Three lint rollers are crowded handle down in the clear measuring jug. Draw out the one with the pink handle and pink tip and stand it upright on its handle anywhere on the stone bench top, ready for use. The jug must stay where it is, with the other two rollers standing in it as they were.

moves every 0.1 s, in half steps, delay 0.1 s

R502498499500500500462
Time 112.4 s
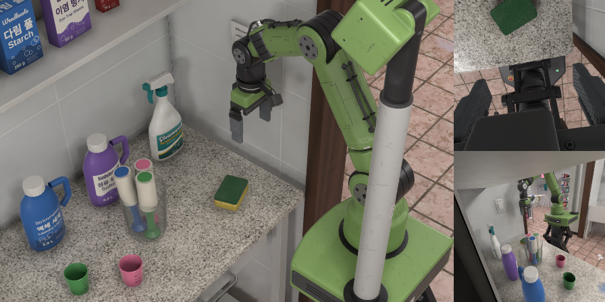C542 R509798601500600500565500576094e544704559

R496498499499494502500
R484496499500486506500
R471494498499478512500
R461494497498470514500
R457494496499466516500
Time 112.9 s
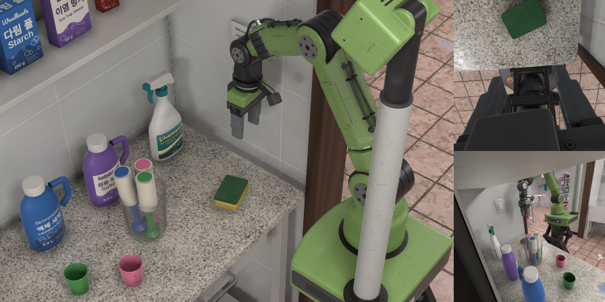C542 R504797601495600499556504583056e544704559

R457496496499466516500
R457494496497466516500
R457494496497466516500
R457494496499466518500
R458492494499466518500
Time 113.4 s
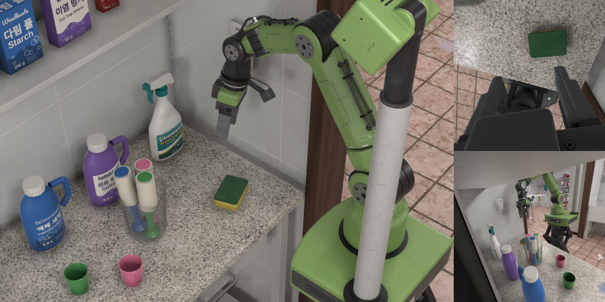C542 R492797600482598494526511596056e542707563

R458492494497466516500
R458494494497466516500
R460494495497468516500
R460492495499468518500
R460492495499466518500
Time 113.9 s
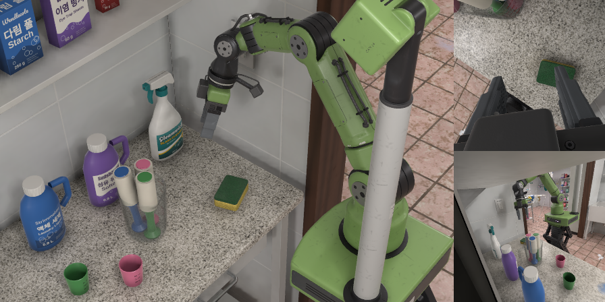C542 R480795599471594485493514599056e540711569

R458494494499466516500
R458494494497466516500
R458494494497466516500
R460492495497466516500
R460492493499468516500
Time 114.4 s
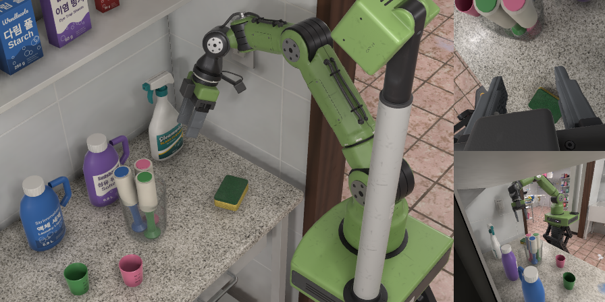C542 R468794597464589473461512591056e537719577

R460492493499466518500
R460492493497466518500
R462494495497466516500
R460494493497468516500
R466494494498472514500
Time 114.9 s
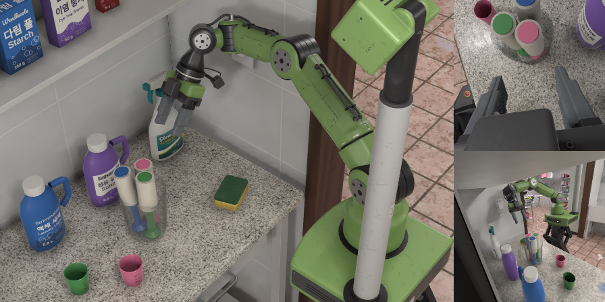C542 R457793596461583460433505574056e533735587

R474494495499478512500
R485496496500486508500
hold
hold
hold
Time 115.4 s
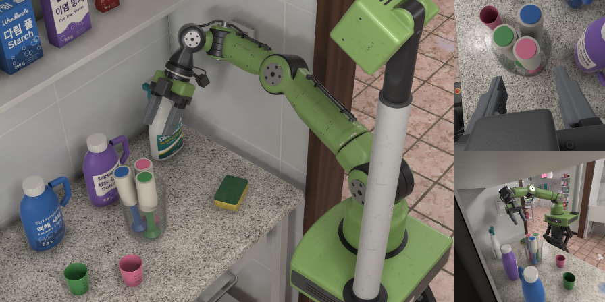C542 R452792595462580454423500564056e527749590

hold
hold
R505496497
hold
hold
R504496499
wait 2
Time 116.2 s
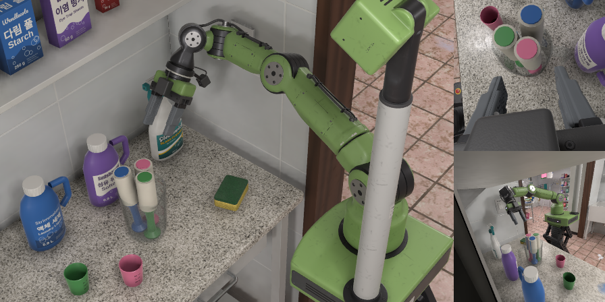C542 R452792595462580454423500564056e528748590

R501502496497498503500
R500508494491498508500
R496518491483498514500
R494526486476498518500
R492530483471498521500
R490530483471498523500
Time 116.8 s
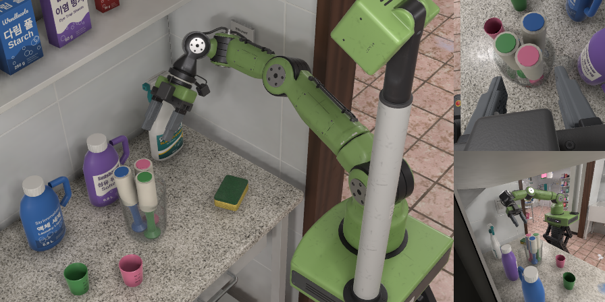C542 R451796593456571445422500563056e529754594

R491530481470498525500
R491530481470498525500
R492530483471496523500
R492530485471496523500
R492526483471498521500
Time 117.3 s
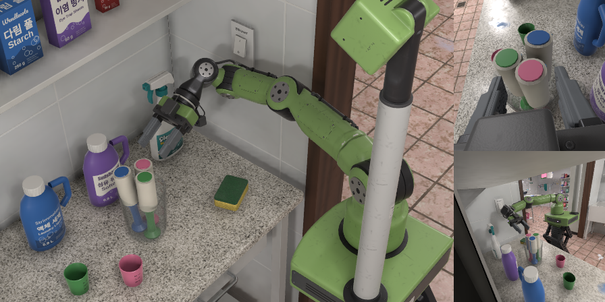C542 R448804589445543428421500561056e531774598

R494522484476500518500
R494520484484500512500
R491522481492500506500
R488522478
R486520477
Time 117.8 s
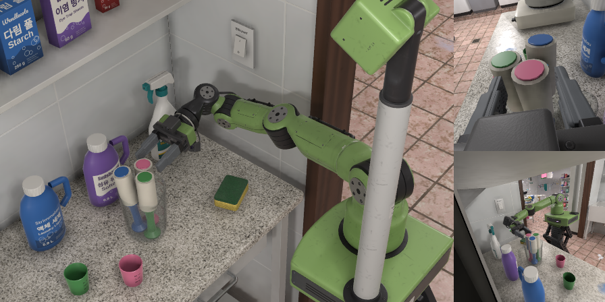C542 R445811585441521422420500560056e529790594

R490514483500500500500
hold
hold
hold
hold
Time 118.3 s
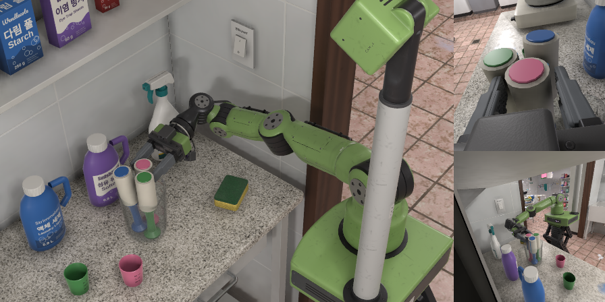C542 R442815582441521422420500560056e527793592

hold
R503498497500500500476
hold
hold
R504496499
hold
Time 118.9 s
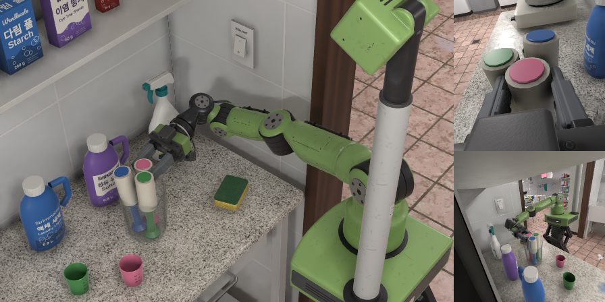C542 R442815582441521422420500560044e527792592

hold
hold
R501494496
R498492493502500499500
R495490490
R493488488501500498500
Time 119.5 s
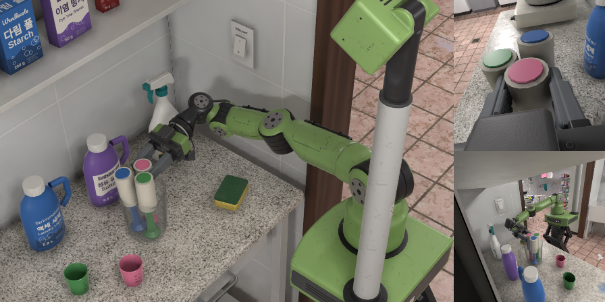C542 R442814581442522422420500560043e527792592

R493490488502500494500
R495494490505500491500
R496498491505500489500
R496498491504500487500
R500498494503500490500
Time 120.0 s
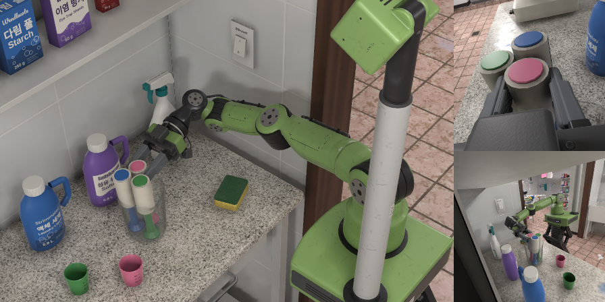C542 R439814579444529423420505560043e525788592

R502496499502500499500
R506494502501500504500
R508492502501500504500
R508488500501500504500
R506484500
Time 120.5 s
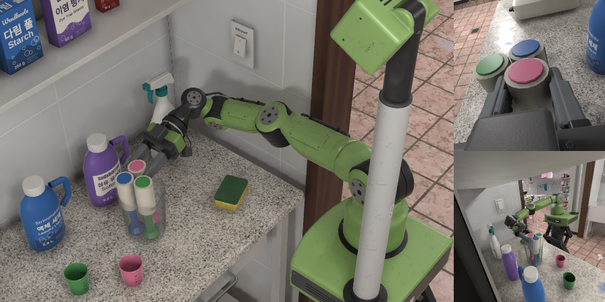C542 R439813579444530423420504560043e525786592

R504480501
R504476501499500502500
R504482501
R504490501
hold
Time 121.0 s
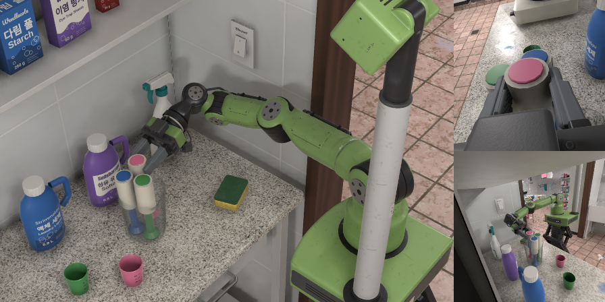C542 R440809579443529423420503560043e526784593

hold
R495472503501504496500e493486496
R486446504502508492500
R484434506503510490500
R486438506500508492500
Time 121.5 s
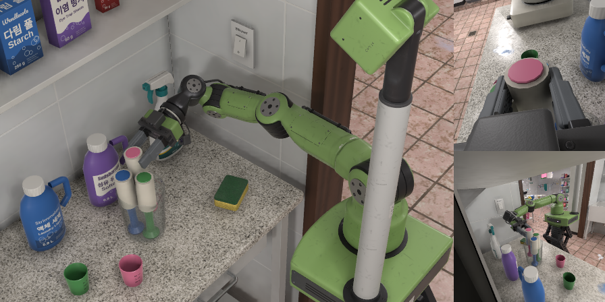C542 R437802580442532425422506563043e525780593

R500440506498504499500
R515442504498500508500
R523442507497498512500
R524440505496498513500
R520428504495498511500
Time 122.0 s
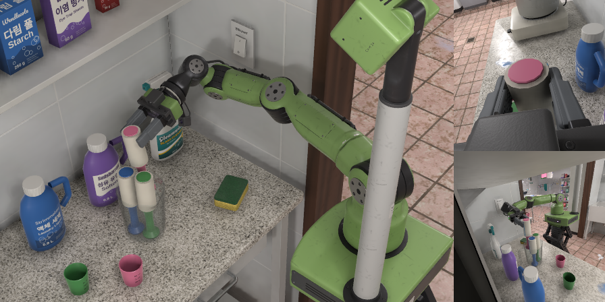C542 R439787582439529426424505564043e527771595

R515412506495500509500
R515404506497500510500
R517408505498500508500
R516426503498500506500
R512448501
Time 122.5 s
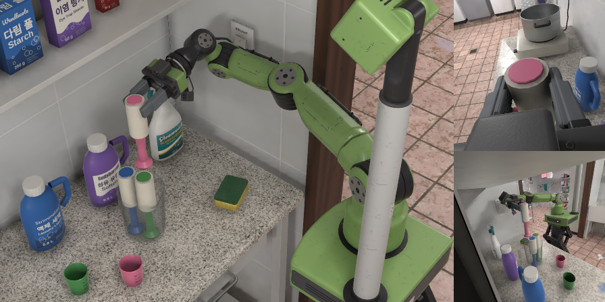C542 R442765584438522425423500564043e531762597

R506472502
hold
hold
hold
R500496473500496500500
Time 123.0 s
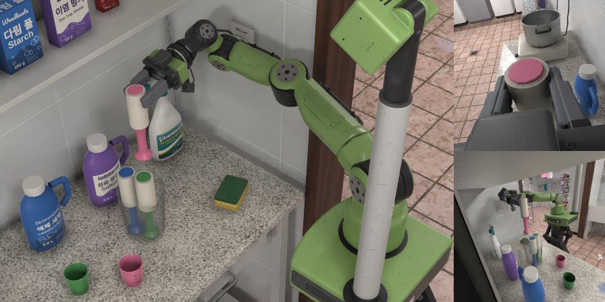C542 R443760584437521425423500564043e532760597

R498494443500492500500
R500494413502488501500
R508496398502486501500
R523496390500486500500
R535496392500488500500
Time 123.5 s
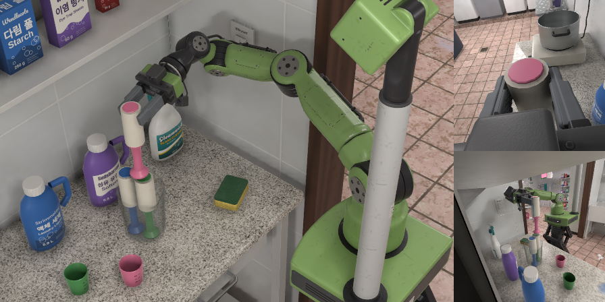C542 R442760566444522420418500557043e533752595

R545500394501488498500
R546506397502488499500
R543522400502486501500
R539544409502486501500
R531570430
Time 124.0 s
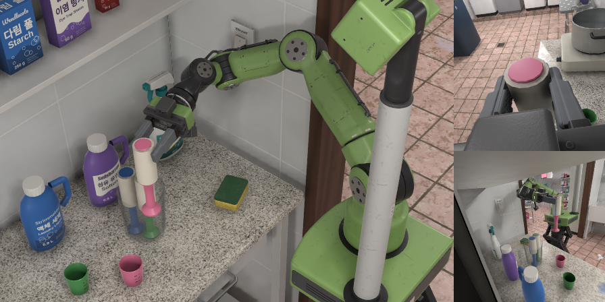C542 R452764538454522414412499547043e537734590

R522588452501496498500
R515600477
R509606492
R504608499
R502606499
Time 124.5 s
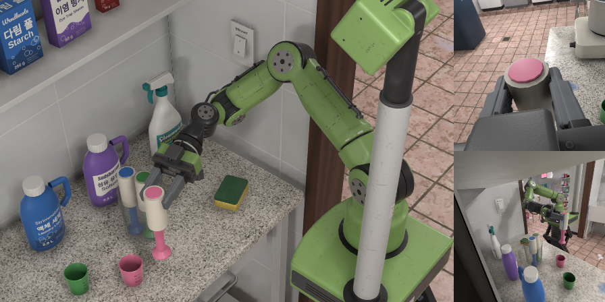C542 R456789529456523413411500545043e531740589

R502598501
R504588501
R504566501
R504544499
R502526501
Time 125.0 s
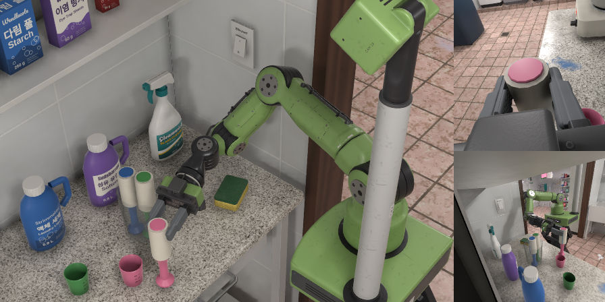C542 R456812529456523413411500545043e525758592

R502520501
R504510501
hold
hold
hold
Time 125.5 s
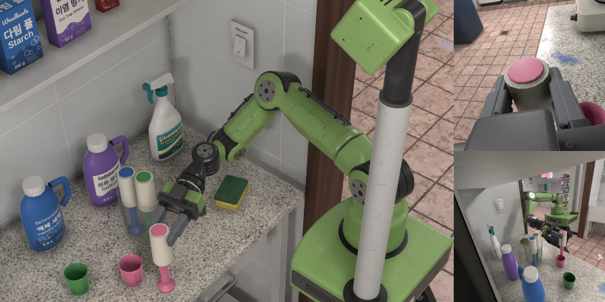C542 R456816529456523413411500545043e524762592

hold
hold
R502496501
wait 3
R502498501499500502521
hold
R504498501500500500500
hold
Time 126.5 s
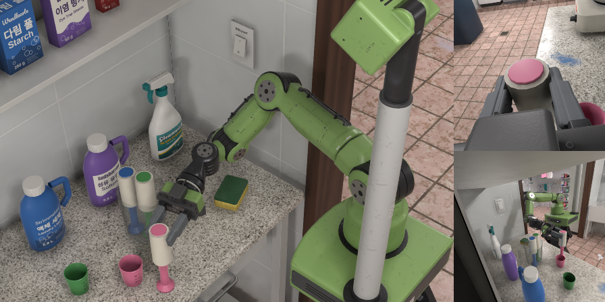C542 R455816529456522413411500545048e524762592

R502496499
R502496499
R507492506
R511482518
R515466527
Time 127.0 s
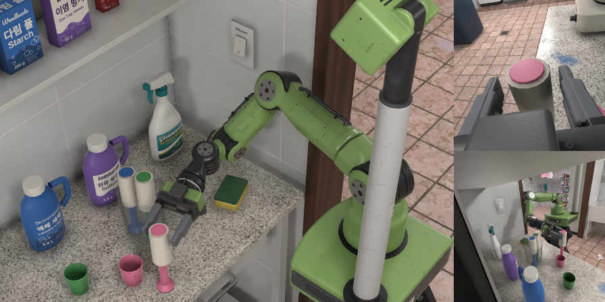C542 R456815530456523413411500545064e525761592

R517448528
R516434523
R512428516
R508434509
R505446506
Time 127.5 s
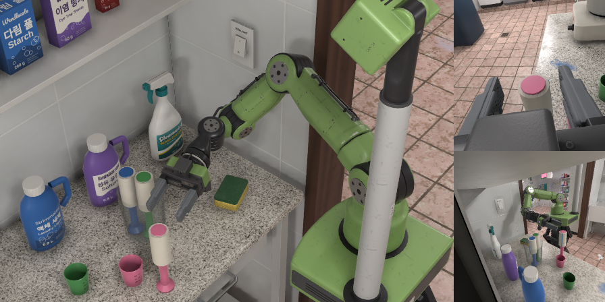C542 R459801536456523413411500545064e531751594

R503462503
hold
R504494499
hold
hold
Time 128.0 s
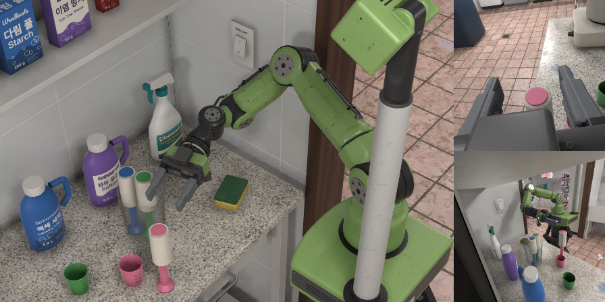C542 R459795537456523413411500545064e533746593

R502498501
hold
hold
hold
hold
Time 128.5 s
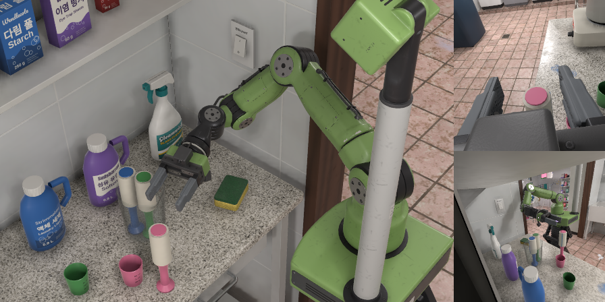C542 R459795537456523413411500545064e533746593

done
